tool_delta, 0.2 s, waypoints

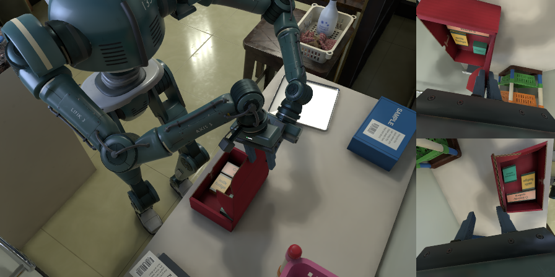R 107 739 456, 22 96 -17, -78 28 56, 45. L 139 861 543, -44 64 -63, 81 -1 -58, 6. Base. Camera 1734, -3 81 58, 100 4 0

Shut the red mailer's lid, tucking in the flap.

R489532512492499500501 L500502500499500499494 B500500500
